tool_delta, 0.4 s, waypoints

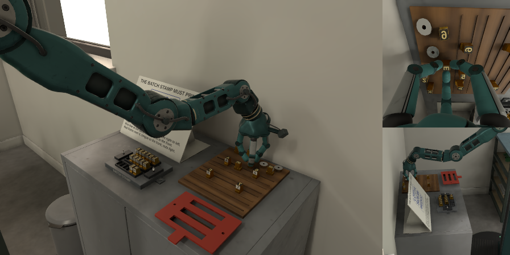R 188 488 780, 0 100 0, -94 0 -33, 17, tips 0 -17 153, 15 9 153, -14 8 153. Base. Camera 1426, 0 43 90, 100 0 0

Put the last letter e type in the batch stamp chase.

R500500500500500500483t500506497i493496496m506497497 B500500500
